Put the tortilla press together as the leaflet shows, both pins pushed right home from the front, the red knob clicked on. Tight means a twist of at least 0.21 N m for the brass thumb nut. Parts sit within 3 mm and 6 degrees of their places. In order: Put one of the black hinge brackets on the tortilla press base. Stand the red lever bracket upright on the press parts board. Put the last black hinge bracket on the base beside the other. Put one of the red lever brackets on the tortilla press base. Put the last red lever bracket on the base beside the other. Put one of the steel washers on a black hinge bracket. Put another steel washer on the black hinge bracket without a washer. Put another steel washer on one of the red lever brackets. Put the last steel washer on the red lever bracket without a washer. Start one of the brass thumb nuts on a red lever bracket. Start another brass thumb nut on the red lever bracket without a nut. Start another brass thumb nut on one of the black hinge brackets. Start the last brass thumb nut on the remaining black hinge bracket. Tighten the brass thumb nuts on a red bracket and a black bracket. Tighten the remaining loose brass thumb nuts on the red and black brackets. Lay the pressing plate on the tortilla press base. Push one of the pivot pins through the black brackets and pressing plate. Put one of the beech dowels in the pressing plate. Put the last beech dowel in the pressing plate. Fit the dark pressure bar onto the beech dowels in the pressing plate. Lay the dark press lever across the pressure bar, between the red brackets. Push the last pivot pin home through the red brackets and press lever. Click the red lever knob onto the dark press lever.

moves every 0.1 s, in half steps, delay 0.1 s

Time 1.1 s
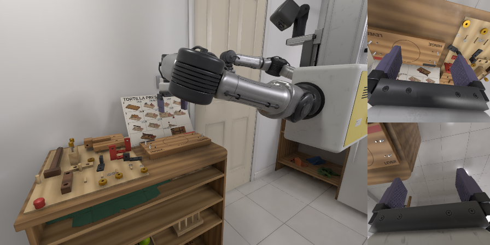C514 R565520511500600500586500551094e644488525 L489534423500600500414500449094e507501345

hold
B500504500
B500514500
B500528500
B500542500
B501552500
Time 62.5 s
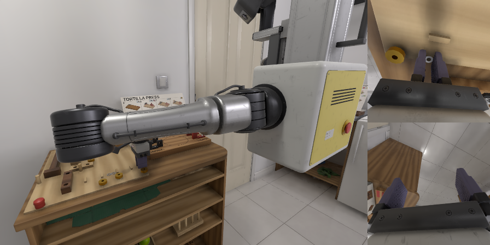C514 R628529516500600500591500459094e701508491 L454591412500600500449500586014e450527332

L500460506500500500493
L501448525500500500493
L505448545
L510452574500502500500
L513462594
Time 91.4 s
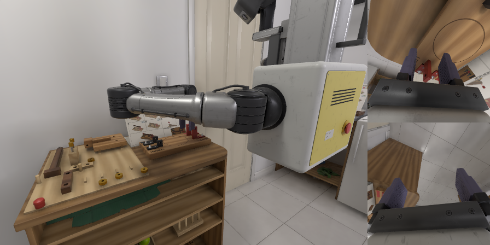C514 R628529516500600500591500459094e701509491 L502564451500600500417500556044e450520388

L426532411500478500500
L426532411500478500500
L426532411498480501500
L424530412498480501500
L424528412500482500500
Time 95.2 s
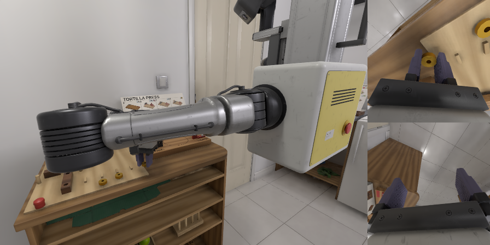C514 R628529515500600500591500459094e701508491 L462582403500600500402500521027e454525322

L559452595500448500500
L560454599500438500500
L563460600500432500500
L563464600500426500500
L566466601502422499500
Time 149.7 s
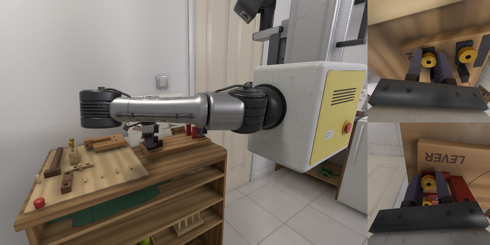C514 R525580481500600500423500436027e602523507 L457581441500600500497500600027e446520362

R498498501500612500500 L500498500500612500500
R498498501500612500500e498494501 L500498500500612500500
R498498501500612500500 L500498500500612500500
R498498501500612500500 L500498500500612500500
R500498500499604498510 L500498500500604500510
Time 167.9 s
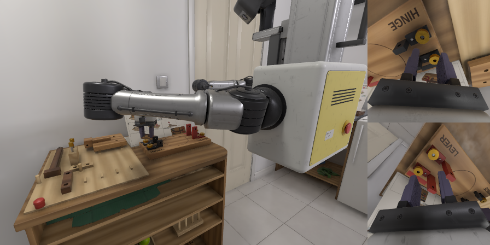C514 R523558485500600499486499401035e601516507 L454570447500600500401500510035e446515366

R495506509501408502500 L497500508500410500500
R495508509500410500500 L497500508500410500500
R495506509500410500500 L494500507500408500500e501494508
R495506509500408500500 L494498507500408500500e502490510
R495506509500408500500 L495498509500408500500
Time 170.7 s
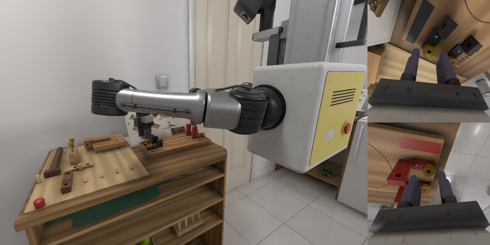C514 R517572495500600500564500577035e598525506 L449574455500600500579500439035e447515374

R500540500 L501526502501500502500
R500528500 L500520500
R500516500 L499512498
hold
hold
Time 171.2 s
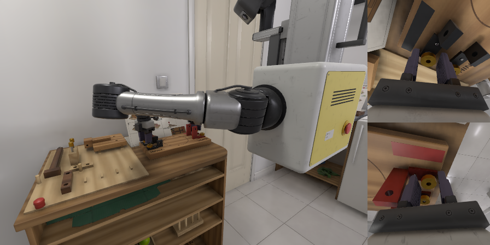C514 R517580495500600500564500577035e598530505 L449580455500600500579500439035e447517375

R500498500500500500465 L501498502500500500465
hold
R500500500 L500500500
hold
hold
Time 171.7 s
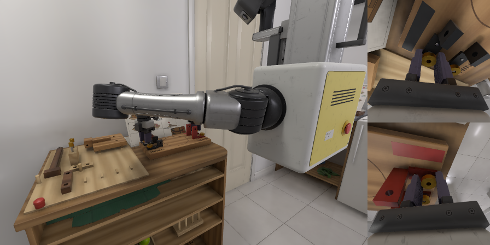C514 R517580495500600500564500577028e598530505 L449580455500600500579500439026e447517375

hold
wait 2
R500500500500544500500 L500500500500546500500
R500500500500588500500 L500500500500592500500e500500500
R500500500500604500500 L500500500500610500500
R500500500500604500500 L500500500500612500500e500498500
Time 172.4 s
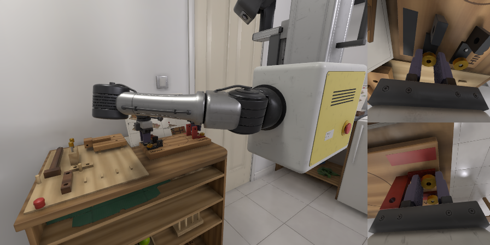C514 R517580495500600500590500544027e598530505 L449580455500600500546500411025e447518375

R500500500500604500500 L500500500500614500500
R500500500500604500500 L500502500500612500500
R500500500500604500500 L500500500500612500500e500502500
R500500500502604499500 L500502500498612501500
R500500500502604499500 L500502500498612501500
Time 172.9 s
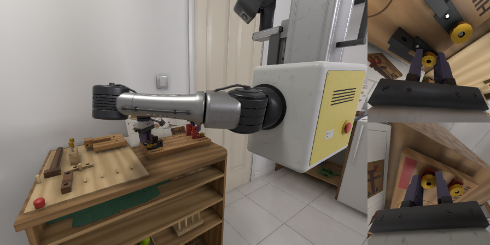C514 R517580495500600500591500459027e598531505 L449580455500600501454500411025e447518375

R500500500500604500500 L500502500500612500500e500502500
R500500500500604500500 L499502498500612500500
R500500500500604500500 L500502500498612501500e501496502
R500500500500602500500 L500502500500612500500
R500500500500604500500 L500502500500612500500
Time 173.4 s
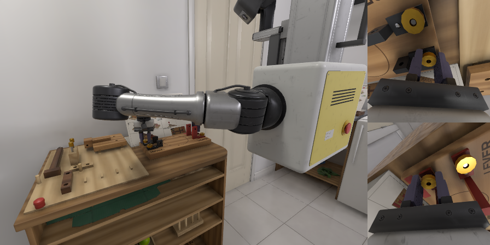C514 R517580495500600500507500400027e598533505 L449580455500600500400500506025e447518375

R500500500500604500500 L500502500500612500500
R500500500500604500500 L500502500500612500500e500500500
R500500500500604500500 L500502500500612500500
R500500500500604500500 L500502500500612500500
R500502500500604500500 L500502500500612500500e501498502
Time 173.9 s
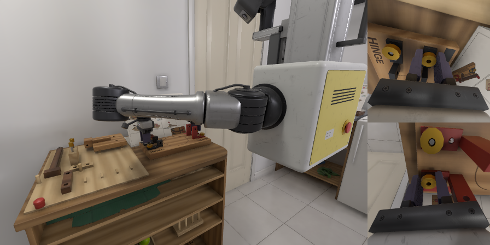C514 R517580495500600500421500438027e598534505 L449580455500600500456500590025e447519375

R500502500500604500500e503500501 L500502500500612500500
R500502500500604500500 L500502500500612500500
R500502500500604500500 L500502500500612500500
R500502500500604500500 L500502500500612500500
R500502500500602500500 L500502500500612500500e500500500
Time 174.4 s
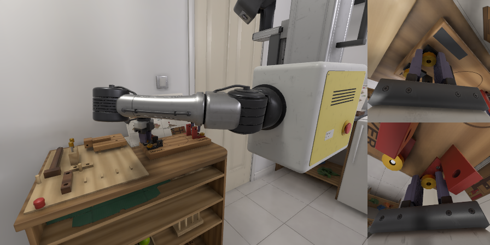C514 R517580495499600500405500531027e599535505 L449580455500600500557500582025e447519375

R500502500499602498500 L500502500500610500500
R500502500499598498510 L500502500500604500510
R500502500500564500508 L500502500500568500500
R500502500500526500500 L500502500500528500500
hold
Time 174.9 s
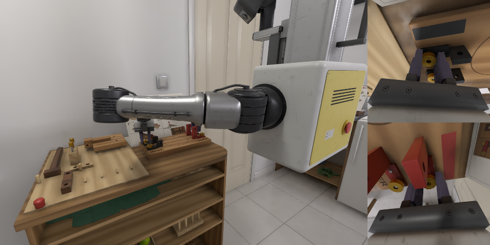C514 R517580495499600500453500588027e599537505 L449580455500600500599500514025e447520375

L500500500
hold
hold
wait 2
R500498500500452500500 L500500500500454500500e501492502
R500498500500406500500 L500500500500406500500
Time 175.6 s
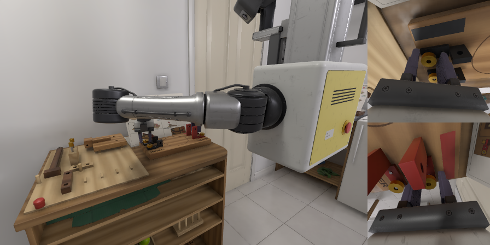C514 R517580495500600500454500589035e599537505 L449580455500600500599500513035e447520375

R500500500500390500500 L500500500500388500500
R500500500500388500500 L500500500500388500500e500500500
R500500500500388500500 L500500500500388500500
R500500500500388500500 L500500500500388500500e501492502
R500500500500388500500 L500500500500390500500
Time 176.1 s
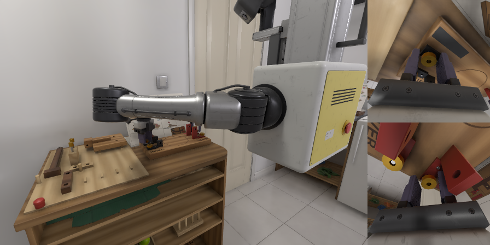C514 R517580495500600500401500511035e598535505 L449580455500600500545500590035e447520375

R500500500500388500500 L500498500500390500500
R500500500500388500500 L500500500500388500500
R500500500500388500500 L500502500500386500500e500500500
R500500500500388500500 L500500500500388500500
R500500500500388500500 L500500500500388500500e501492502
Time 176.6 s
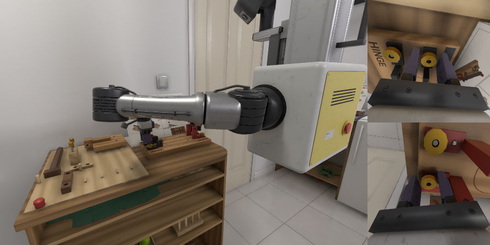C514 R517580495500600500433500426035e598533505 L449580455500600500454500589035e447519375

R500500500500388500500 L500500500500388500500
R500500500500390500500 L500500500500390500500
R500500500500390500500 L500500500500388500500
R500500500500388500500 L500500500500388500500e500498500
R500500500500388500500 L500500500500388500500
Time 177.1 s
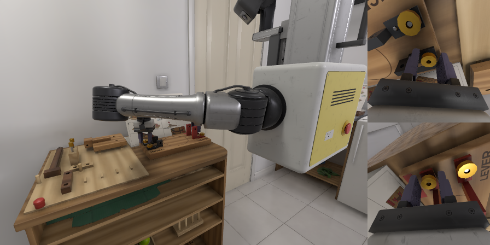C514 R517580495500600500531500405035e598531505 L449580455500600500400500503035e447519375

R500500500500388500500 L500500500500388500500e501494502
R500500500499388498500 L500500500500388500500
R500500500499388498500 L500498500500388500500
R498500501500388500500 L499500498500388500500e500496500
R500500500498388501500 L500500500500388500500
